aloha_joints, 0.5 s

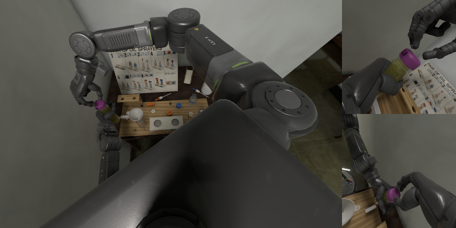R joints 86 16 -91 81 110 -58 -41, 449 68 1028, -1 -1 -100, -14 99 -1, 19, tips 15 32 122, 23 65 124, 6 67 123, -10 43 56, -22 41 51. L joints -3 9 -28 101 -48 -18 139, 481 35 919, 62 -77 -16, -78 -63 0, 0, tips 16 -39 121, 22 -52 123, 5 -46 121, -12 -47 120, -27 -63 109. Torso joints 382. Base. Head -36 64. Camera 42 -36 1452, 35 -26 -90, -59 -81 0
[-0.056, 0.152, -0.482, 1.755, -0.837, -0.320, 2.424, 0.00, 0.016, -0.039, 0.121, 0.022, -0.052, 0.123, 0.005, -0.046, 0.121, -0.012, -0.047, 0.120, -0.027, -0.063, 0.109, 1.503, 0.286, -1.591, 1.406, 1.919, -1.006, -0.712, 0.20, 0.015, 0.032, 0.122, 0.023, 0.065, 0.124, 0.006, 0.067, 0.123, -0.010, 0.043, 0.056, -0.022, 0.041, 0.051, 0.382, 0.000, 0.000, 0.000, -0.633, 1.124]

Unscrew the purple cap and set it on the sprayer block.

[-0.052, 0.160, -0.486, 1.755, -0.824, -0.320, 2.427, 0.00, 0.015, -0.056, 0.115, 0.021, -0.043, 0.120, 0.005, -0.046, 0.120, -0.012, -0.046, 0.120, -0.026, -0.062, 0.108, 1.503, 0.283, -1.590, 1.401, 1.924, -1.013, -0.709, 0.37, 0.015, 0.021, 0.125, 0.024, 0.072, 0.126, 0.006, 0.072, 0.125, -0.010, 0.040, 0.066, -0.021, 0.039, 0.060, 0.382, 0.000, 0.000, 0.000, -0.630, 1.123]
